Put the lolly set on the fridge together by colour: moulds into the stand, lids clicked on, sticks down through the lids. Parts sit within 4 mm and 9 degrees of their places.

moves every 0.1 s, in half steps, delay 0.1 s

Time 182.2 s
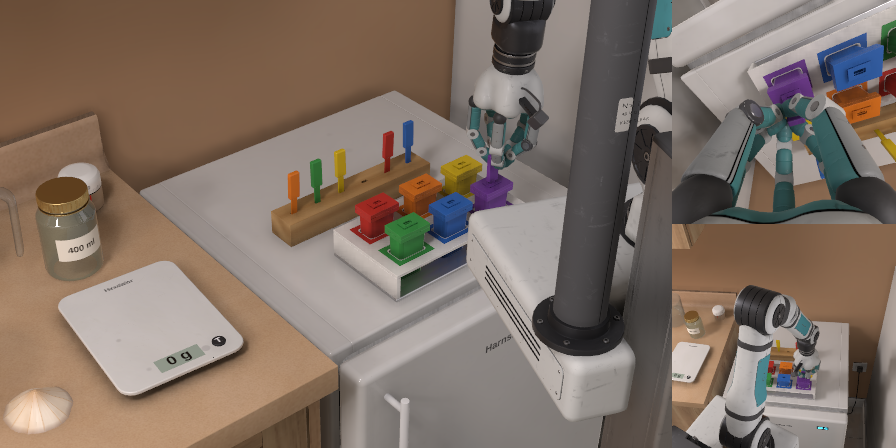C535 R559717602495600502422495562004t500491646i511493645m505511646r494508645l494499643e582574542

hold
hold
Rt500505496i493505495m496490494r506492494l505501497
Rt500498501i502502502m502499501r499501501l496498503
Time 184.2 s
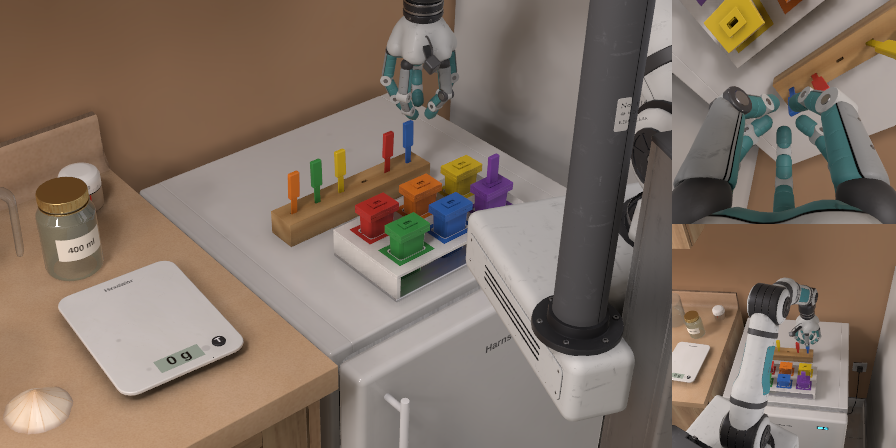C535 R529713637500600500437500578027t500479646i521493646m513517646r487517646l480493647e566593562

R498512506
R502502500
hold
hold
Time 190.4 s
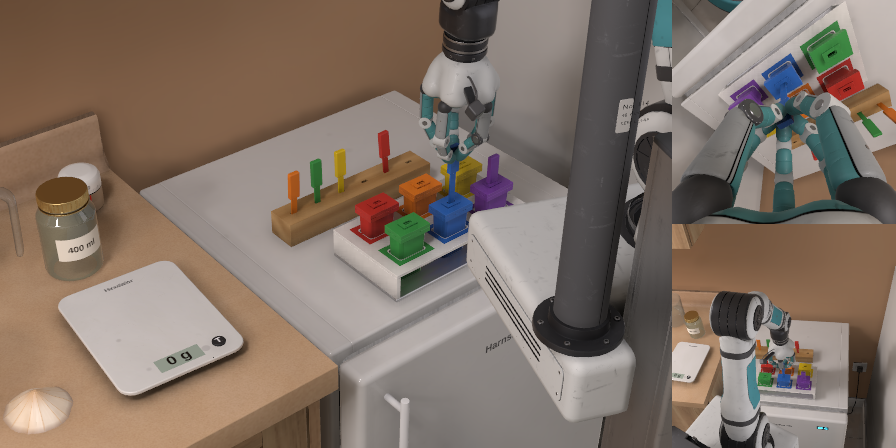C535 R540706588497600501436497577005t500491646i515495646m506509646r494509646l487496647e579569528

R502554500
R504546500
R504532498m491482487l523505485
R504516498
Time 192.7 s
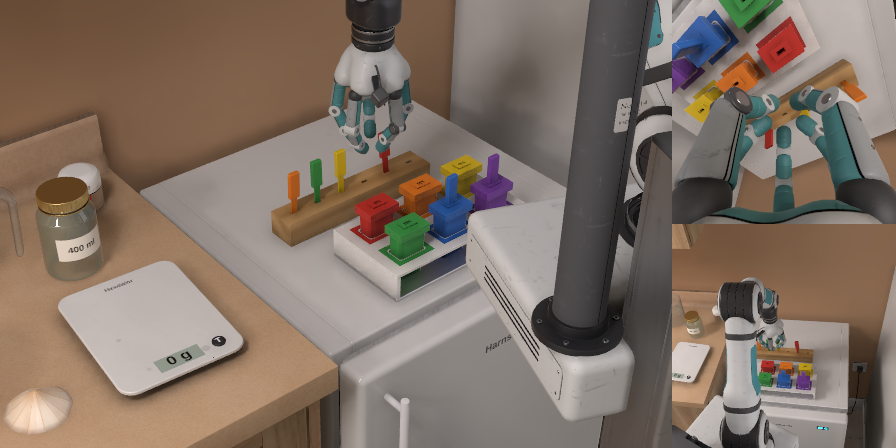C535 R506707604499600500437500578027t500479647i522493647m513518647r487518647l479493647e560582543

R418524538500502500500
R436530529
R463530516
R486524507
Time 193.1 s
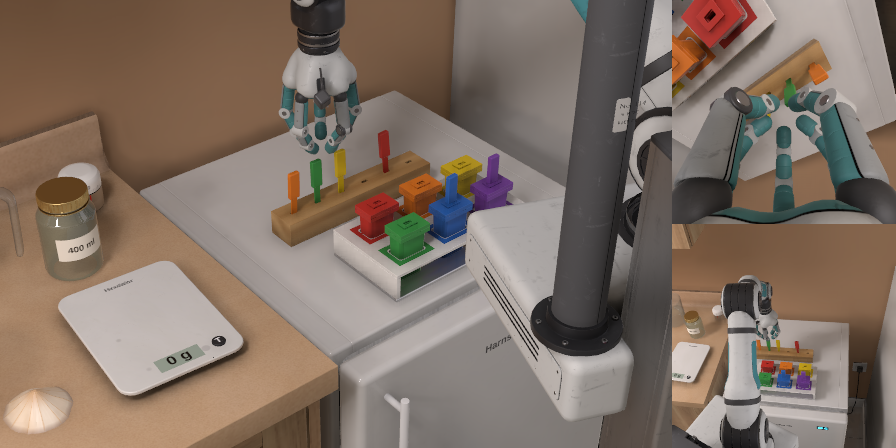C535 R491713611500600500438500578027t500479647i520493647m513518647r487518647l479493647e550592550

R498514500
hold
hold
hold
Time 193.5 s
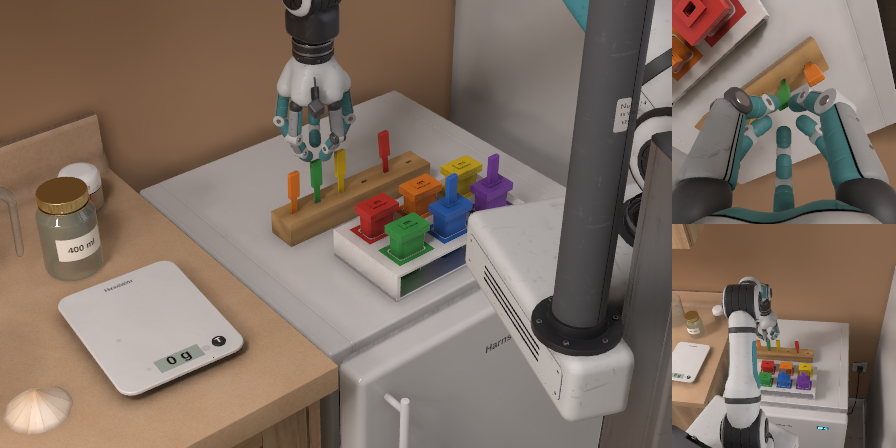C535 R491716611500600500438500578027t500479647i520493647m513518647r487518647l479493647e549593551

R504506496500502500500
R504516492500504500500
R502526492
R502528496
R504524498
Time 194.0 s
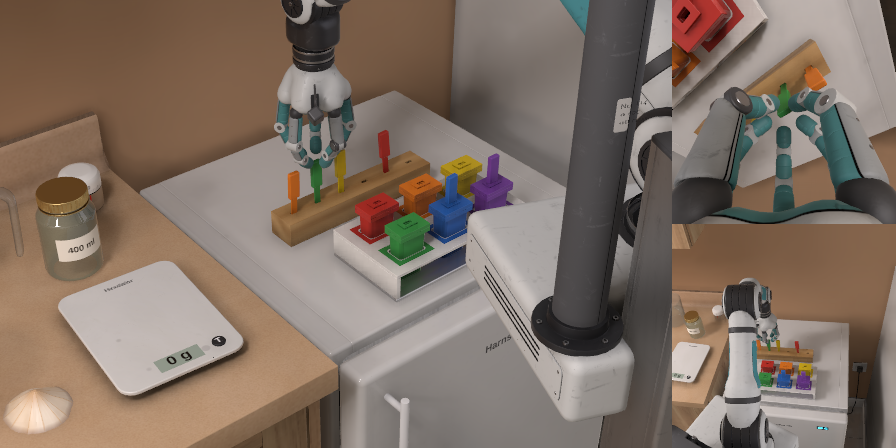C535 R491720610500600500439500579027t500479647i520493647m513518647r487518647l479493647e548595552

R504516498
hold
R502500498
hold
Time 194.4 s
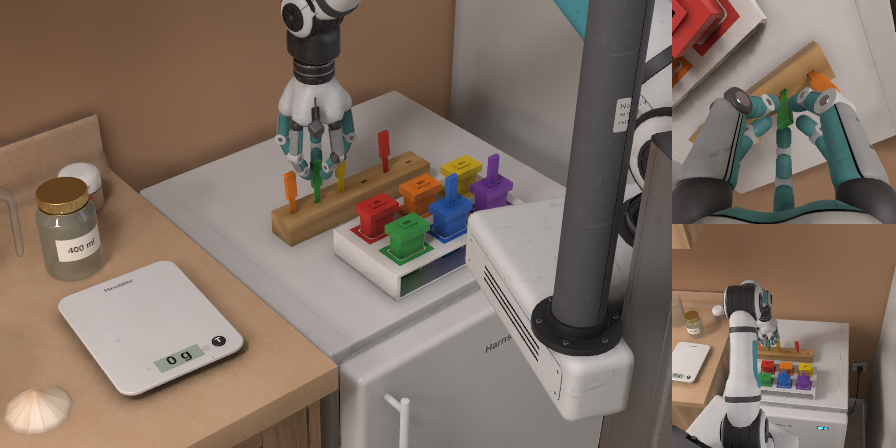C535 R491723610500600500439500579027t500479647i520493647m513518647r487518647l479493647e547596553

hold
hold
Rt500502500i498501500m499498500r502498500l502501500
Rt500505500i495502500m497496500r503496500l505502500
Rt500505500m497496500r504496500
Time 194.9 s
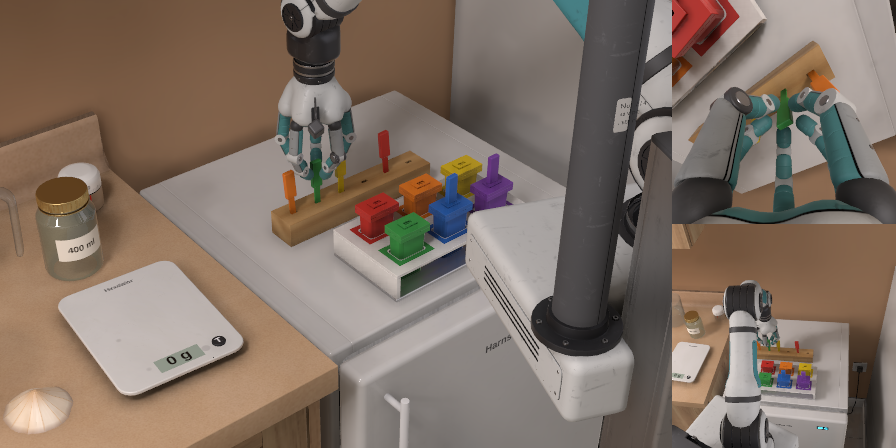C535 R491723610500600500439500579025t500480647i519494647m513517647r488517647l480494647e547596553

Rt500505500i495502500m496495500r504495500l505502500
Rt500505500i495502500m496495500r504495500l505502500
Rt500505500i495501500m496495500r503495500l506502500
Rt500505500i499500499m496495499l501500499
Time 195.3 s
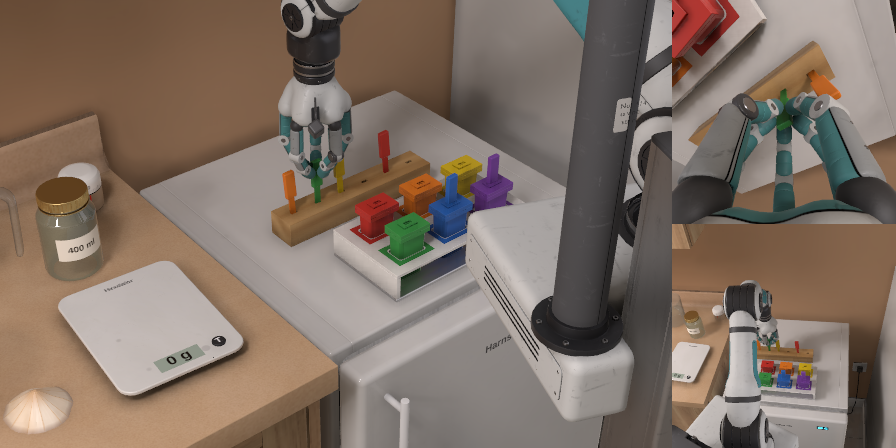C535 R491723610500600500439500579012t500487647i515495648m509512648r492512648l484495648e547596553

Rt500505500m499499499r501499499
hold
Rt500505496i488504494m494491494r507491494l512504494
Rt500510493i481506490m489483489r512483489l520506490
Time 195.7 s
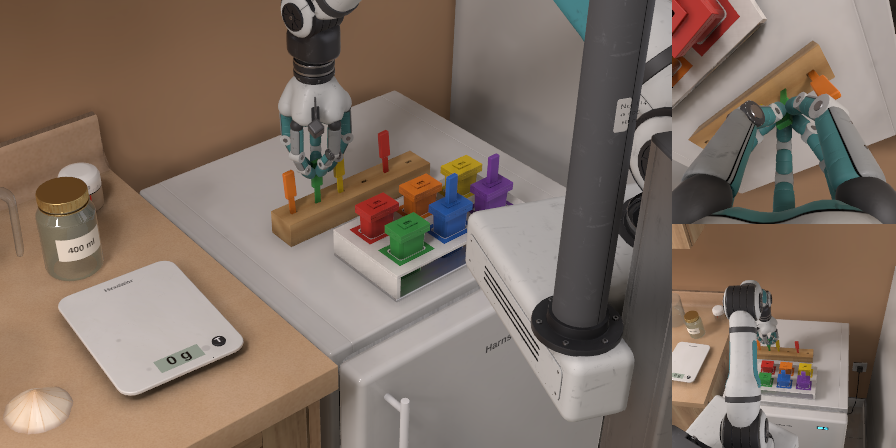C535 R491723610500600500439500579009t500491648i516495647m508512648r492512648l484495647e547596553

Rt500514490i476507486m485479484r515479484l524508486
R502496498m486481485r513481485
R502484498l523508485
R502468498m487482486
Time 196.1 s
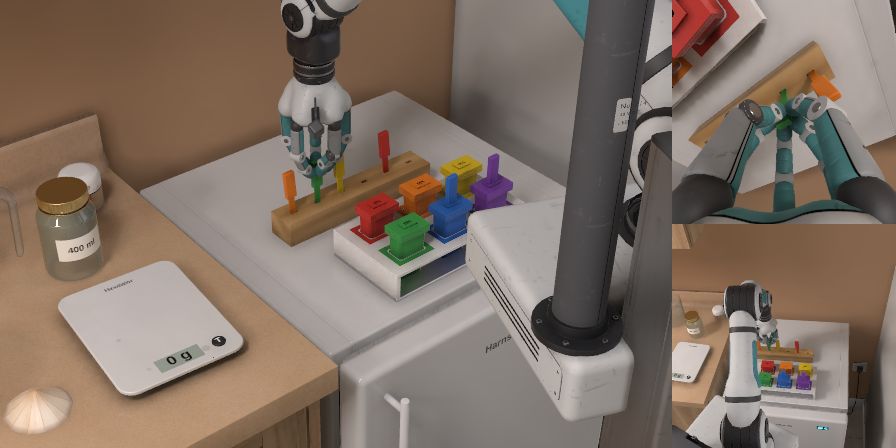C535 R491723610500600500439500579005t500491646i514496647m506509647r494509647l486496647e547596552

R502448498
R506434494
R527426473
R551424448i477507485l523506485
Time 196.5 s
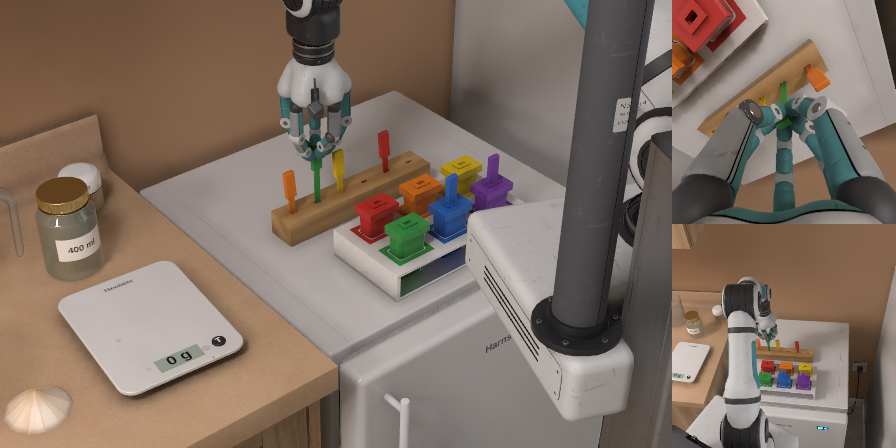C535 R492712609500600500439500579005t500491646i514496647m506509647r494509647l486496647e552588547

R568426429
R574432422
R576436418
R576440420
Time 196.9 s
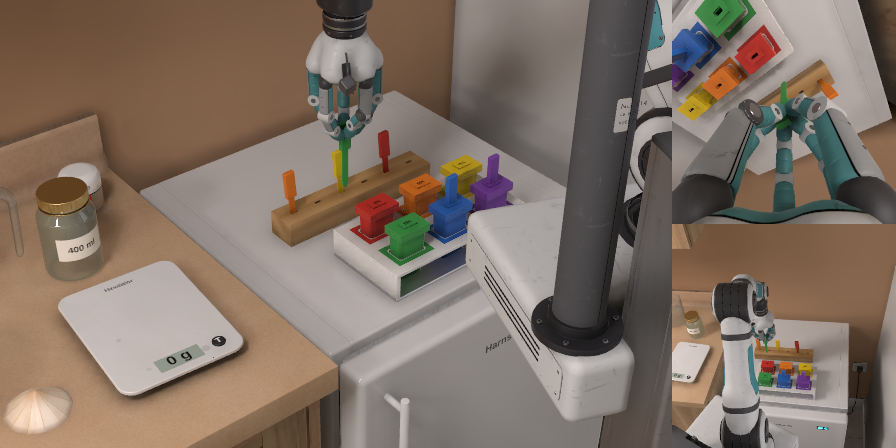C535 R506697594499600501439499579005t500491646i514496647m506509647r494509647l486495647e567574532

R570448425
R561460435
R547476450
R532492470r511481486
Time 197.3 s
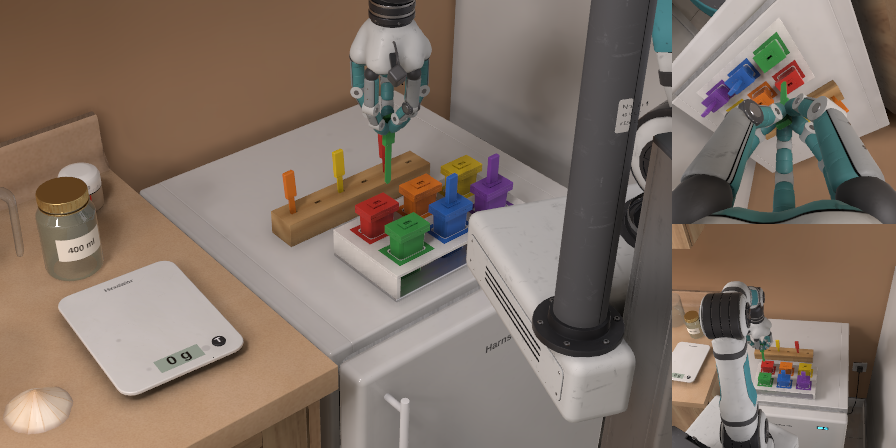C535 R519687579499600501439499579005t500491646i514496647m506509647r494509647l486495647e580567518

R515500485
R506500496
R502498500500500498500
hold
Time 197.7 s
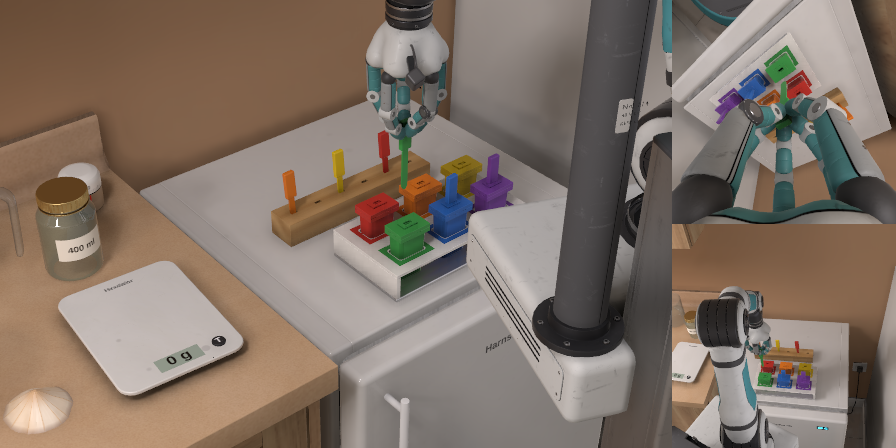C535 R522687576500600500439500579005t500491646i514496647m506509647r494509647l486495647e582566517

hold
R506512496
R508528494
R508542492502500502500t500515490i477506485m488483486
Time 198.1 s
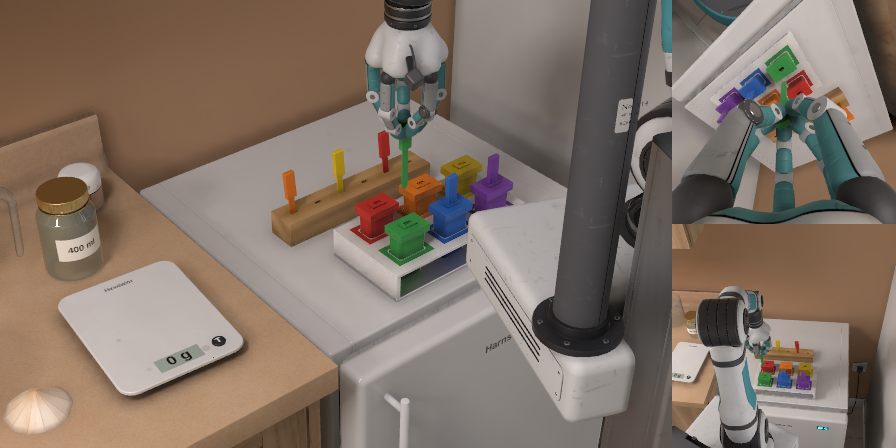C535 R522689576500600500439500579005t500491646i514496647m506509647r494509647l486495647e581567518

R508548490
R508542492502498500500
R504532496
R502522498
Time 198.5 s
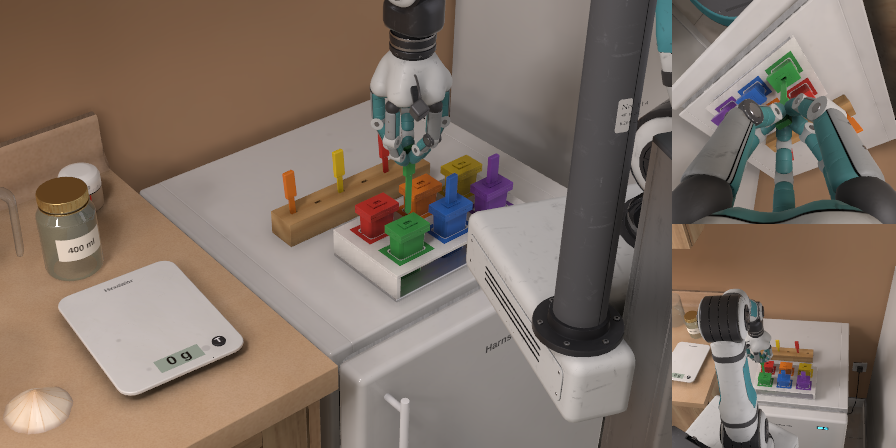C535 R523698575500600501438499579005t500491646i514496647m506509647r494509647l486495647e577568521

R502514500
R504512500
R504510498
R502506498
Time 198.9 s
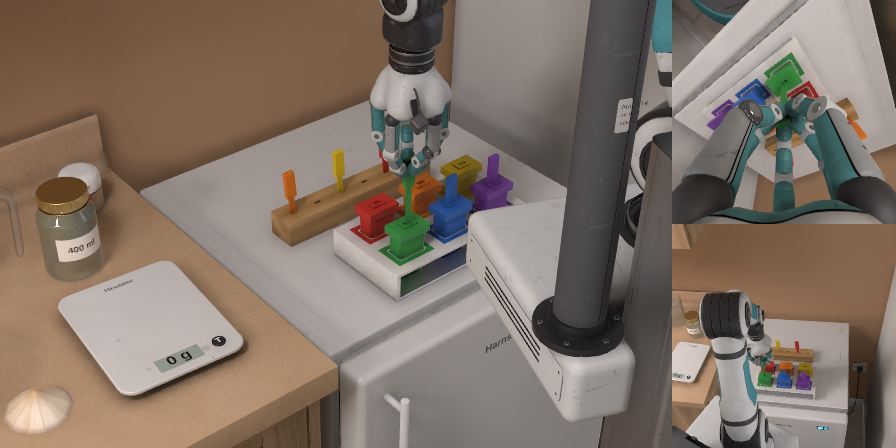C535 R523702575500600501438499579005t500491646i514496647m506509647r494509647l486495647e576568523

Ri476505485m489483487r511482486l524505485
hold
hold
R504514500
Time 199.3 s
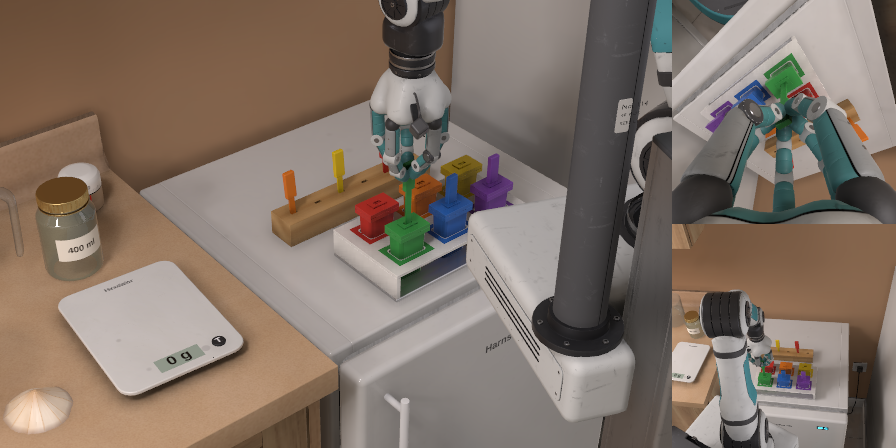C535 R523702575500600502438499579005t500490646i514495647m506509647r494509647l486495647e576569523

R504534500
R502550498
R500554500
R502546500
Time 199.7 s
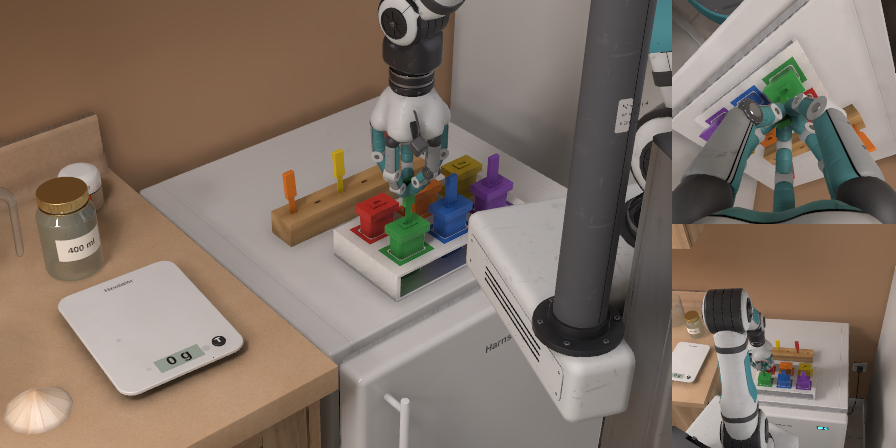C535 R523712575500600501438499579005t500490646i514495647m506509647r494509647l486495647e570571528

R504532498
R504514498
R502502498
R502500498
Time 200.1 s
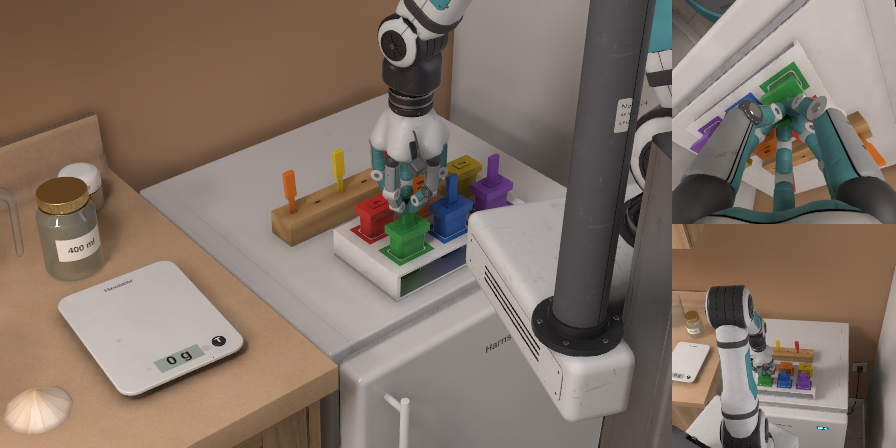C535 R523716575500600502438499579005t500490646i514495647m506509647r494509647l486495647e568573530

hold
Rt500512493i481504489m491487491r508486491l518505489
Rt500504498i493501497m497495497r503495497l507502497
R502498498t500499500i501500500m501500500r500501500l500499500
R502496498
Rt500500499m500500499r500500499l500500499
R502496500t500500499i500500499m500500499r499500499l499500499
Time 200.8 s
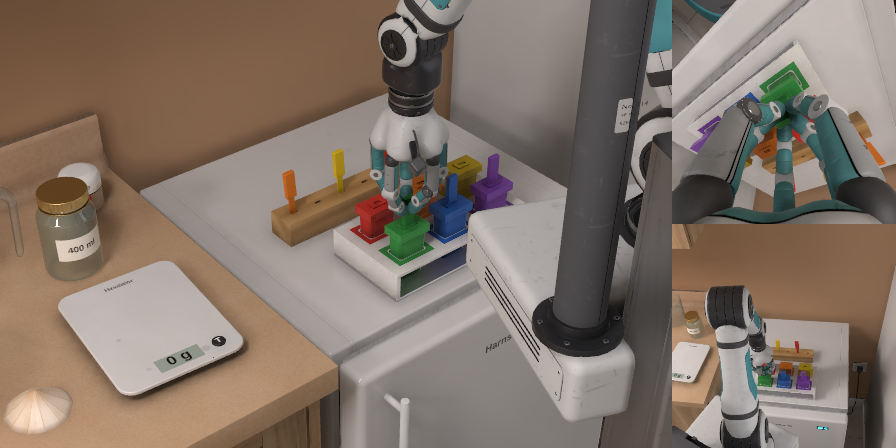C535 R523716575500600502438499579009t500488647i516494648m508510647r493511647l484494648e568573530

R502492500t500498499i502499499m501502499r498502499l497499499
R502474498t500492499i506498499m504506499r495506499l494498499
R500456504t500490500i508498499m506508499r494508499l493498499
R487440529t500493501i505499500m504506501r496505501l496499500
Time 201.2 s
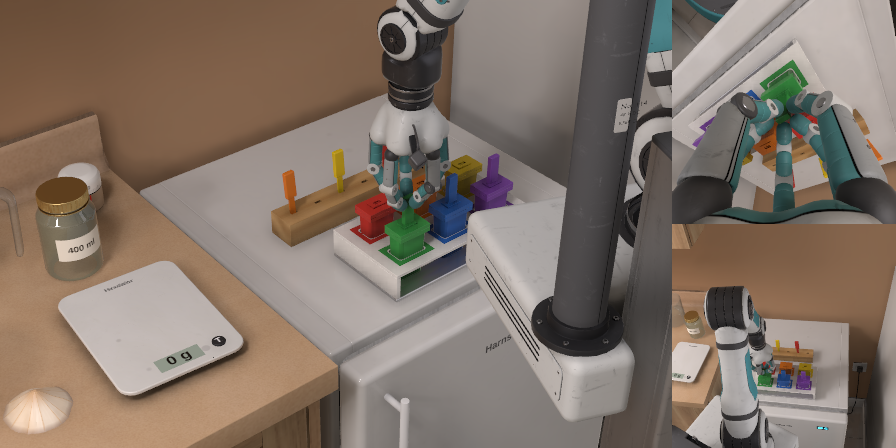C535 R523711575500600502438499579021t500481646i520493646m511515646r489515646l480493646e571571528

R471440561i501500500m502503501l500501500
R454466588
R445500605498500500500i498501500
R440524611
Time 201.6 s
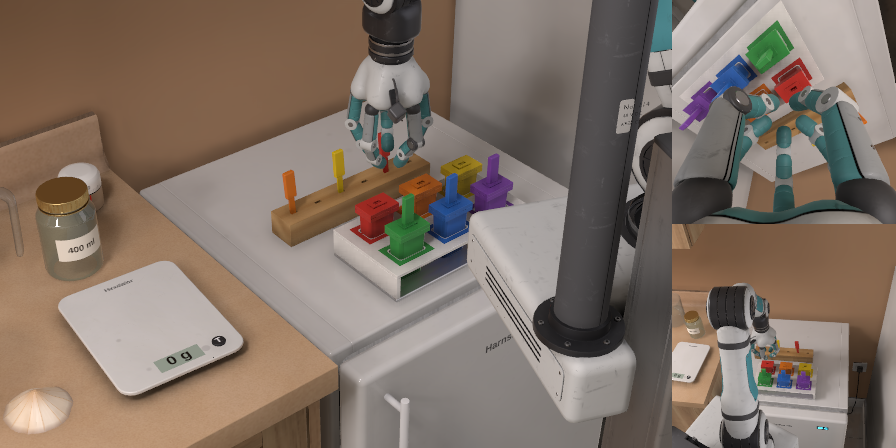C535 R514704592500600501438499579027t500478647i521493646m513518647r487518647l479493646e566575535

R443532609
R449532596500500500500
R458532582
R473530555
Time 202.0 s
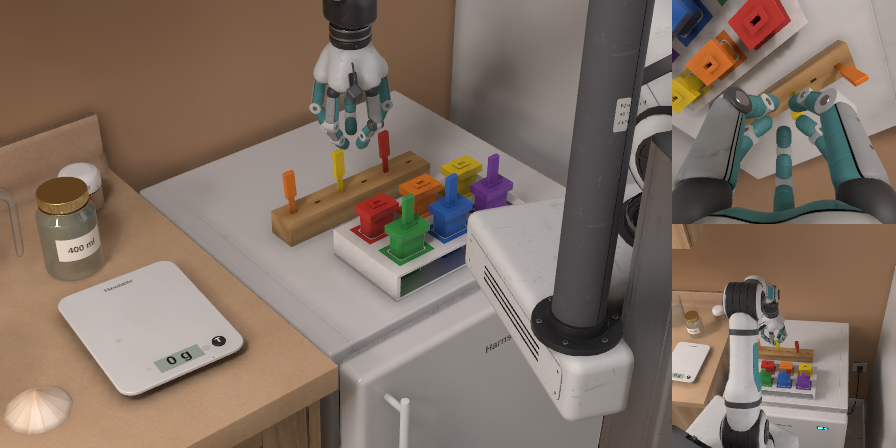C535 R502711614501600499438501579027t500478647i520493647m513518647r487518647l479493646e555589551

R487526527
R498514508
hold
hold
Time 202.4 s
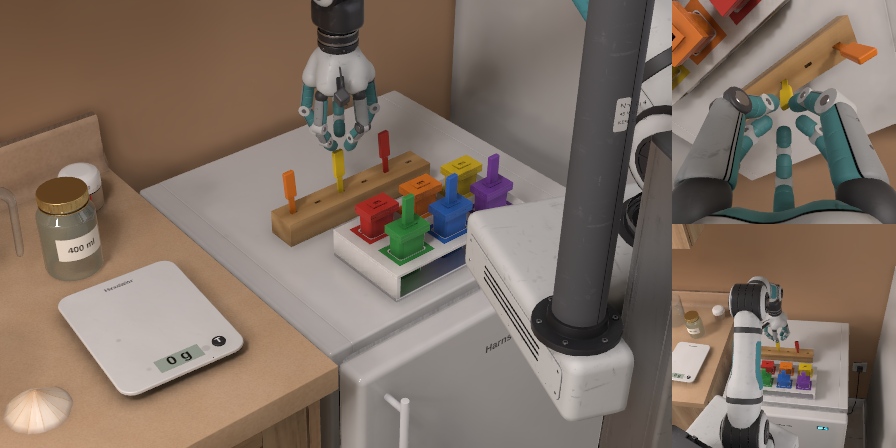C535 R500715618500600500438500579027t500478647i520493646m513518647r487518647l479493646e553593554

R502498498
R502500498
R500508494
R498516492
R498522492
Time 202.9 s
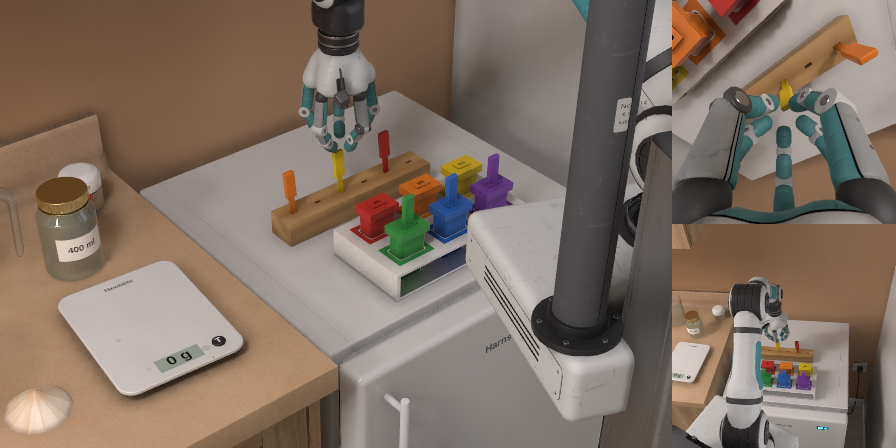C535 R500717617500600500438500579027t500478647i520493646m513518647r487518647l479493646e552593554

R500526496500500502500
R502522498
R502516498
R502506498
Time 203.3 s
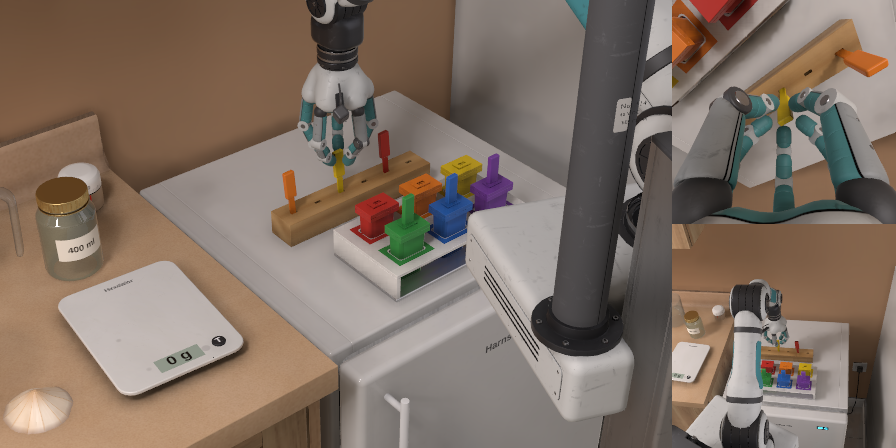C535 R499722616500600500438500579027t500478647i520493646m513518647r487518647l479493646e551596556

hold
hold
R502498500t500502500i499500500m499498500r502498500l501500500
Rt500506500i495501500m497496500r504495500l504501500
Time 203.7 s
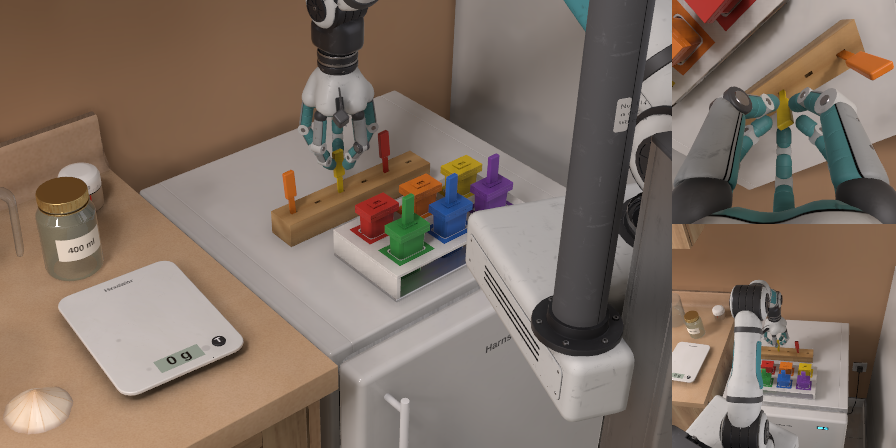C535 R499723616500600500438500579027t500479647i520494647m512517647r487517647l480493646e551596556

Rm497496500
Rt500506500i495502500m497496500r504495499l504501500
Rt500506500i495502500m497496500r504495499l504501500
Rt500506500i495502500m497495500r503495500l504501500
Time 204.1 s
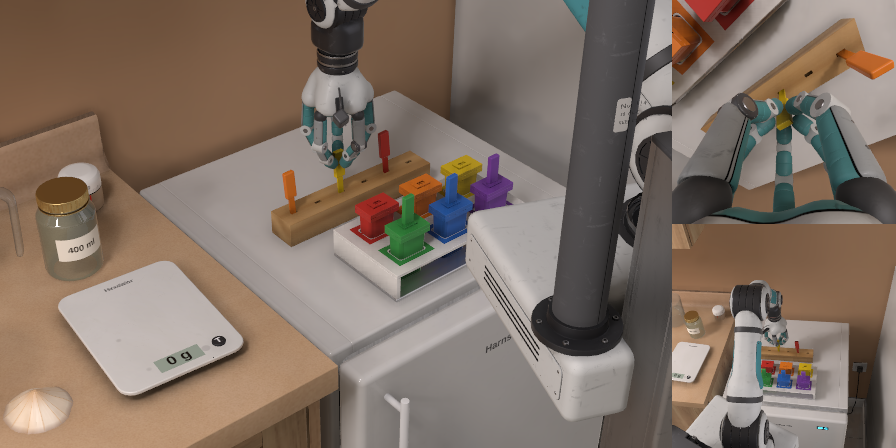C535 R499723617500600500438500579013t500486647i515495647m509513647r492512647l484494647e551596556

Rt500506500i499500500m497495500r502497500l500501500
Rt500506499i500500499m500499499r500500499l500500499
Rt500503498i493503497m497495497r504495497l506502498
Rt500508494i485505492m492488492r509487492l514505493
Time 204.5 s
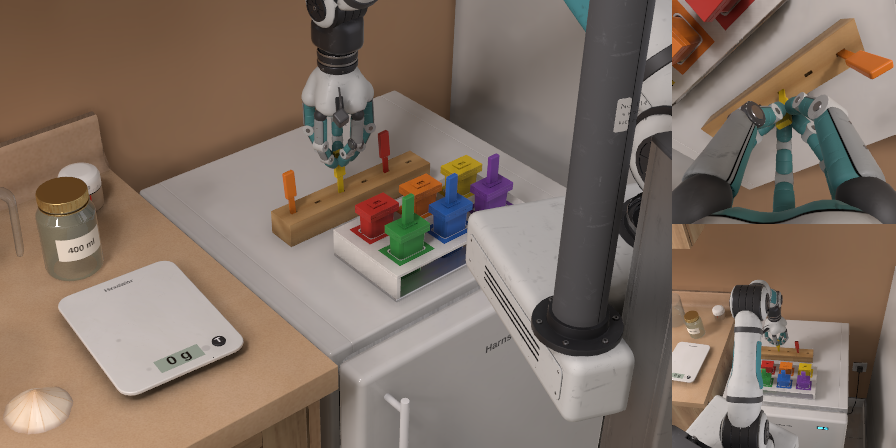C535 R499723616500600500438500579009t500491647i515495647m508512647r492511647l484495647e551596556

Rt500513491i478507487m487482486r513481486l521507488
Rt500515490i477508485m486481485r513480485l522507486
R502496498m487482486r512481485
R502484498
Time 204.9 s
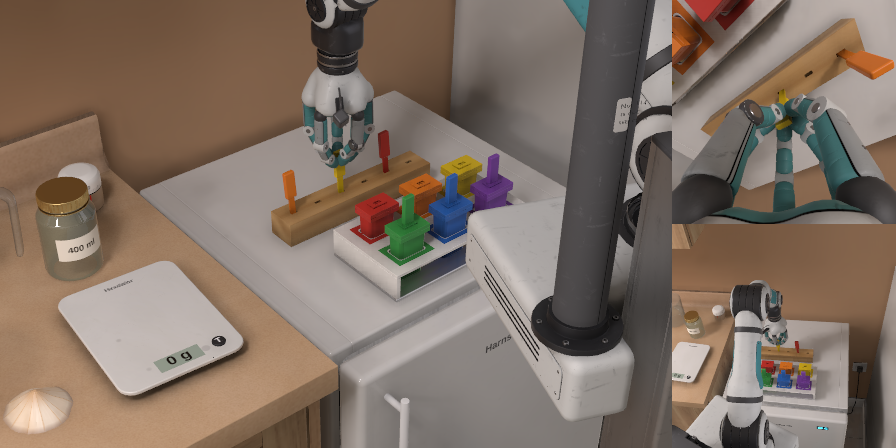C535 R499723616500600500438500579005t500491646i513496647m507510646r494509647l485495647e551596556

R502468498
R502448498
R510434498
R538426498
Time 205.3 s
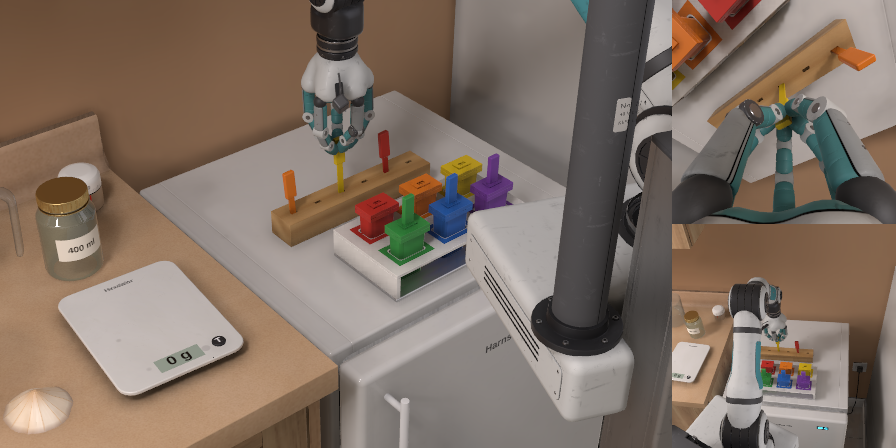C535 R500713616500600500438500579005t500491646i513496647m507510646r494509647l485495647e554591553

R574424498
R598428497
R608432495
R612438496
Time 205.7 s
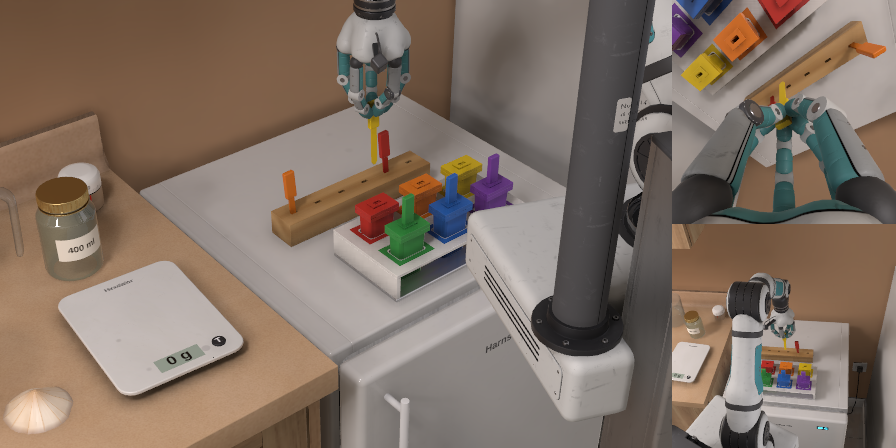C535 R518698616499600500438499579005t500491646i513496647m507510646r494509647l485495647e567580545

R610440495500502498500
R602448495t500514491i478507485m489483487l522506486
R590460496
R568478497
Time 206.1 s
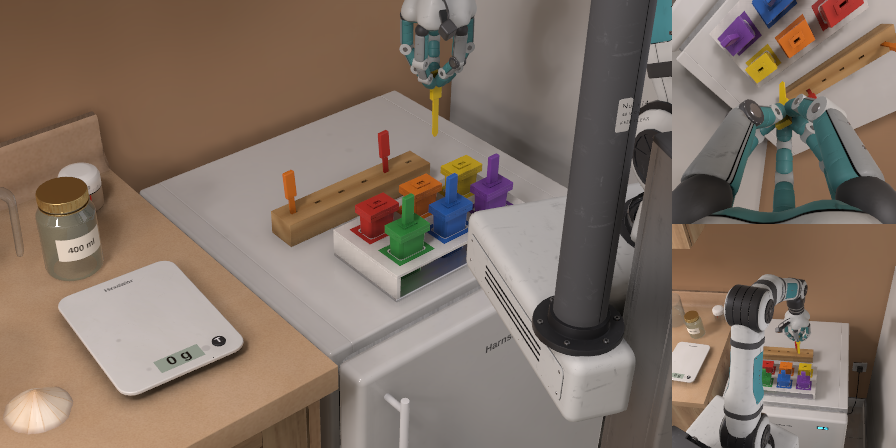C535 R539687615499600501439499579005t500491646i513496647m507510646r494509647l485495647e579572537

R544492498
R522498499
hold
hold
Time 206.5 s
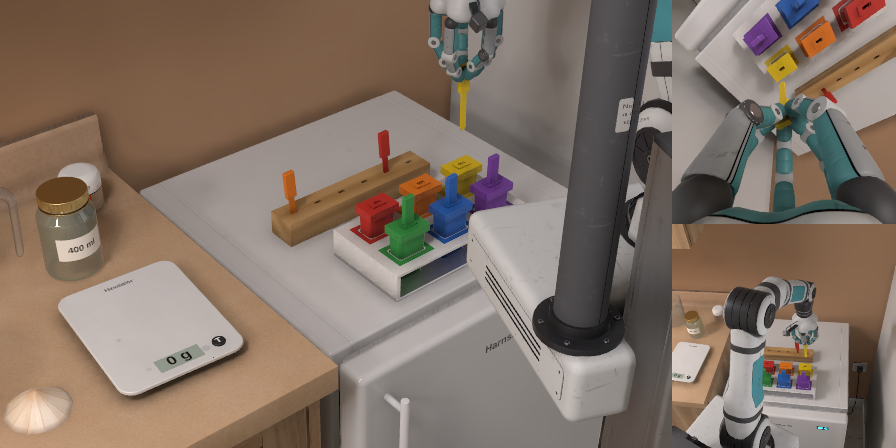C535 R545687615500600500439500579005t500491646i513496647m507510646r494509647l485495647e581571535

hold
R504512494500498502500
R506528492500496502500
R506542490502496504500i478506485r511481486l523505485
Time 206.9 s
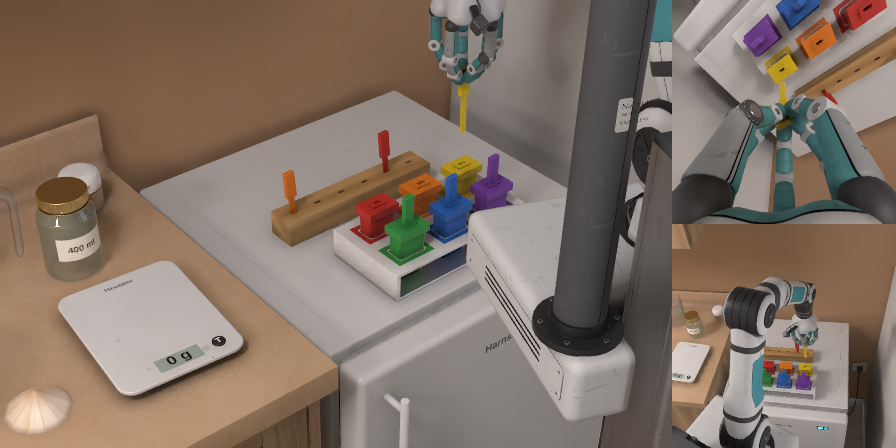C535 R545690615499600500438499578005t500491646i513496647m507510646r494509647l485495647e581572536

R506548490502496504500
R506542490502496502500
R504532496
R504520498
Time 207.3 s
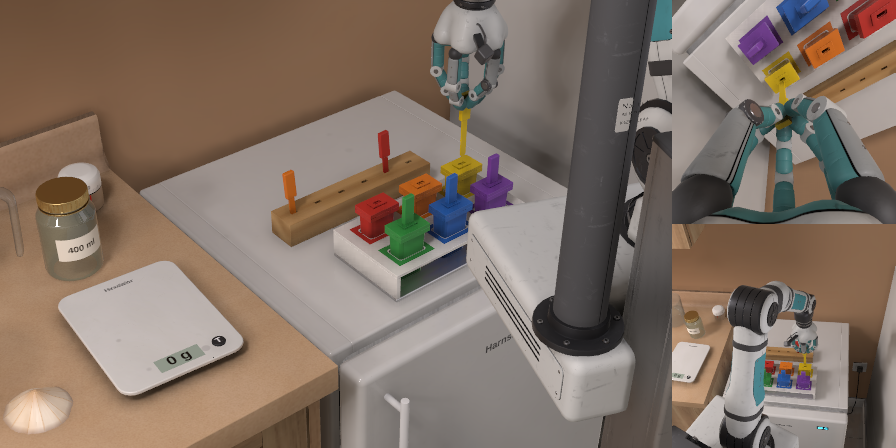C535 R546699613498600501436498577005t500491646i513495647m507510646r494509647l485494647e580573539

R502514498
R502510498
R502510498
R504506498
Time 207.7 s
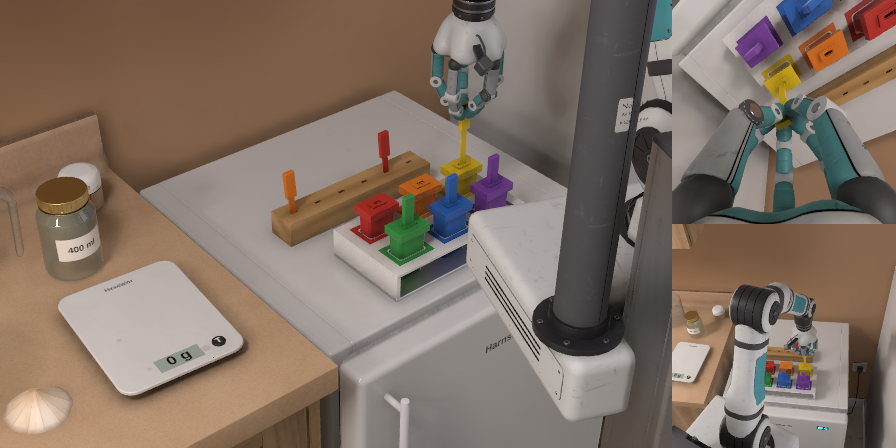C535 R546702613498600501436498577005t500491646i513495647m507510646r494509647l485494647e579574540

hold
hold
hold
R502516498
R502536500
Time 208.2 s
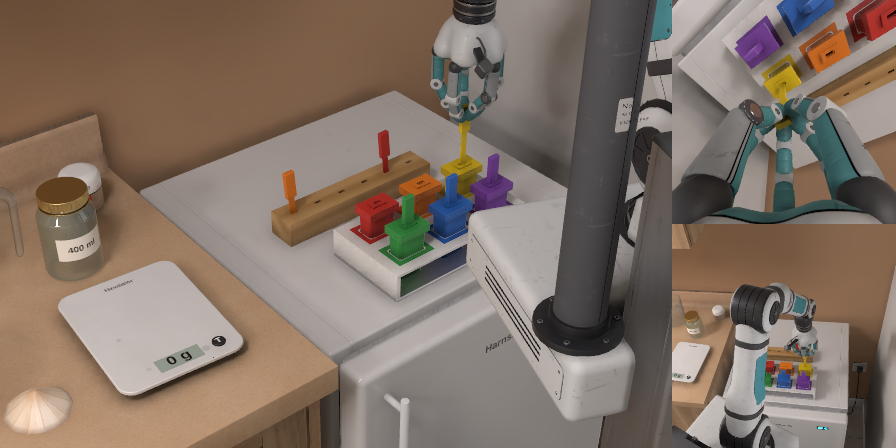C535 R546702613498600501436497577005t500491646i513495647m507510646r494509647l485494647e578574541

R502550500
R502552498
R502546496
R502532496
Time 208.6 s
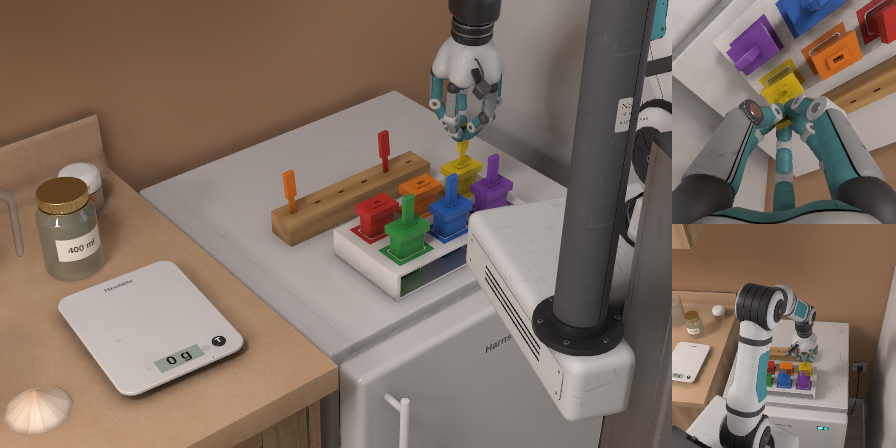C535 R546713613498600501436498577005t500491646i513495647m507510646r494509647l485494647e576578548

R504514498i477506485m490483488r510481486l523506485
hold
R502500498
hold
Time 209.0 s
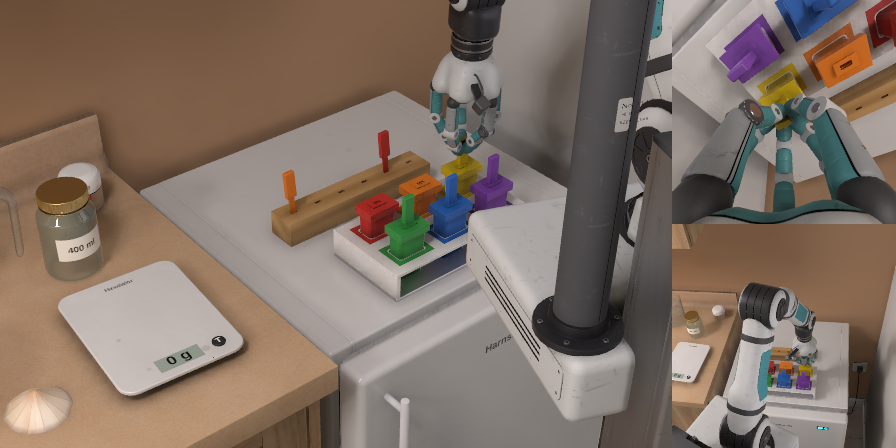C535 R546716613498600501436497577005t500491646i513495647m507509646r494509647l485494647e575579549

Rt500511493i482505489m493487491r508486490l518505489
Rt500504498i494502497m497495497r503495497l506502497
R504498498t500499500i501500500m500501500r500501500l499500500
hold
R502496498m500500499r499500500
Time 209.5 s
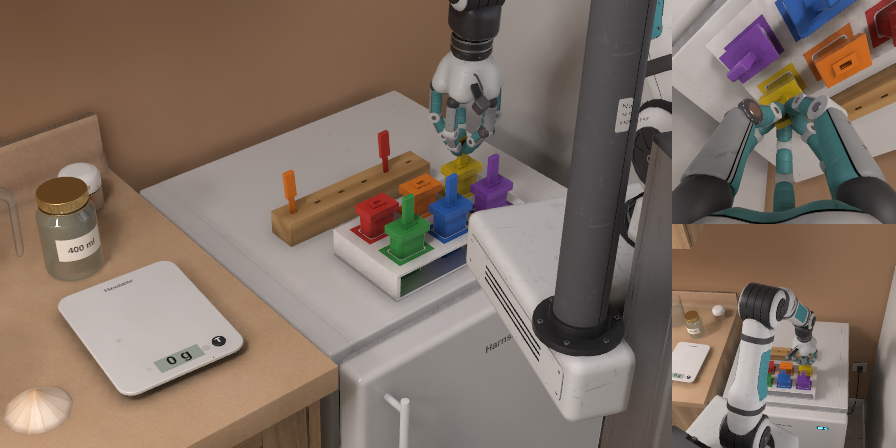C535 R546716613498600501436497577009t500489647i515495648m508511647r493511647l484494647e575579549

Rt500499499i500500499m501500499r499500499l500500499
R502492500t500497499i502499499m502502499r498502499l498499499
R504474500t500492499i506498499m504505499r495506499l494498499
R498454498t500490501i508498500m506507501r494508500l492498500
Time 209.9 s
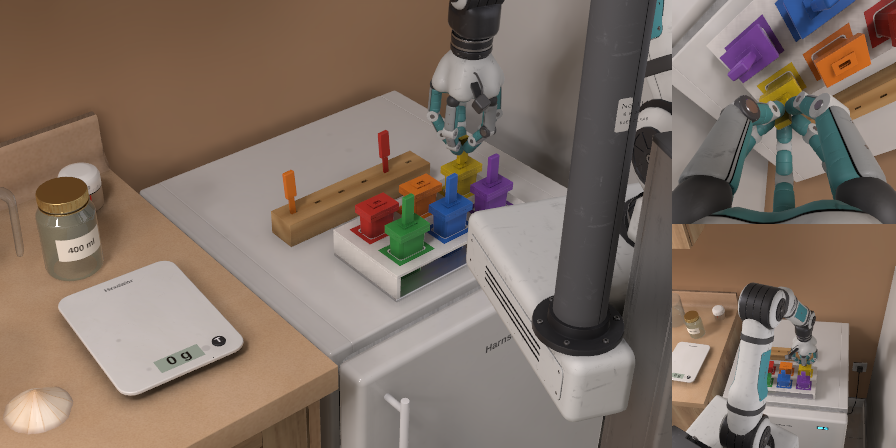C535 R546714613498600501436497577014t500485646i517494646m509513646r491512646l482493646e576578547

R466442490t500493501i505499500m504505501r496505500l495499500
R429440486i501500501m502502501l498500501
R397462483i499501500l501501500
R379492480498502498500l502501500
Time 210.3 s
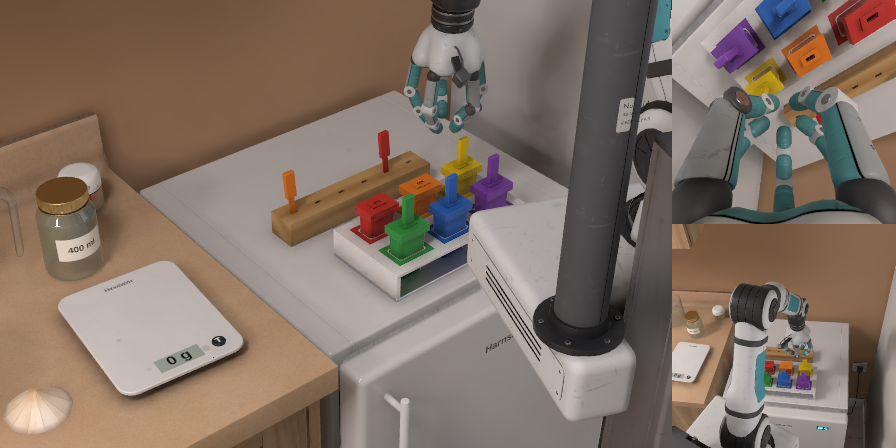C535 R532703611498600502436497577027t500478647i521493647m513518647r487517646l477492647e573576542

R373512478l503501500
R373520476
R375524476500502500500
R379526476
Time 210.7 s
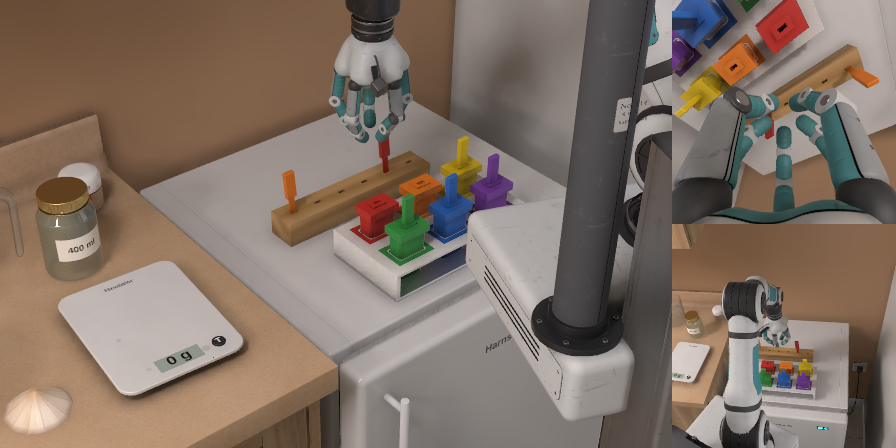C535 R505707606500600501437500578027t500478647i521494647m513517647r487517646l479493647e559583545

R389526479
R405526481498502502500
R437526487
R466524494500500502500
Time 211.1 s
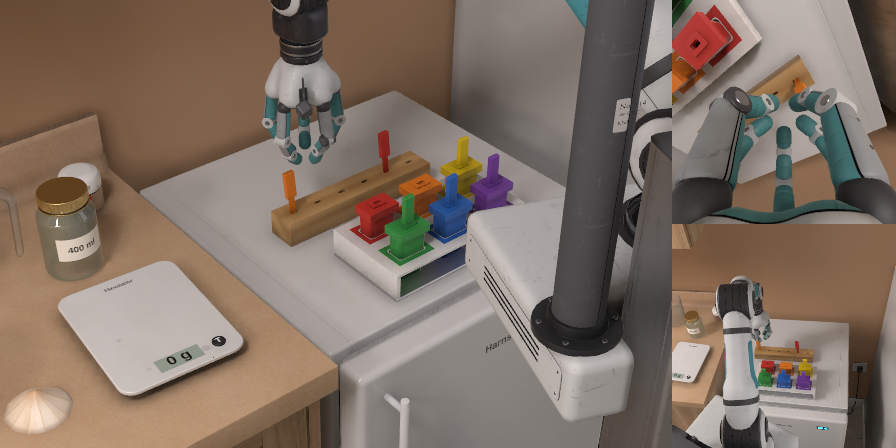C535 R484713603500600499438501579027t500478647i521494647m513517647r487517646l480493647e547592547

R490514498
hold
hold
hold
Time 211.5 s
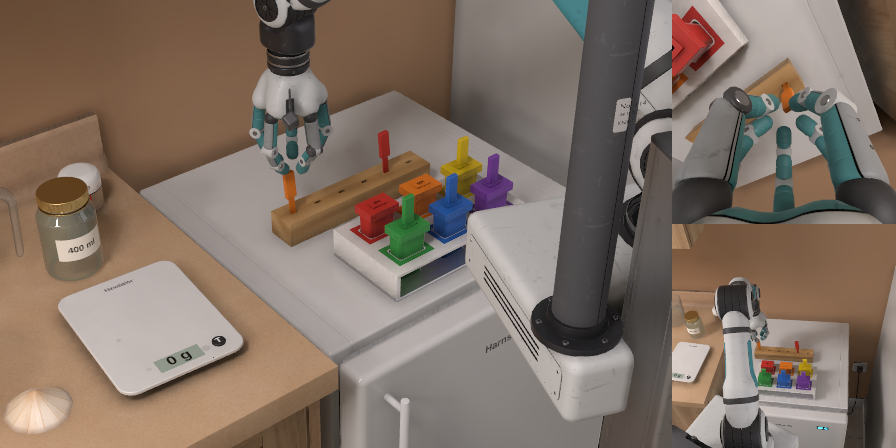C535 R482716602500600500438500578027t500478647i521494647m513517647r487517646l480493647e545594547

R496506498
R492516496500502500500
R494524496
R500526498
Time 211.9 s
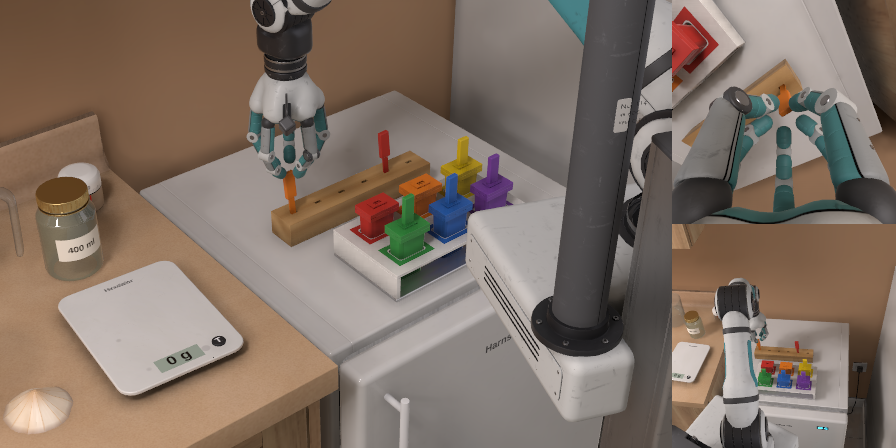C535 R481719602500600500439500579027t500478647i521494647m513517647r487517646l480493647e544596548

R502522498
R504516498
R502508498
hold
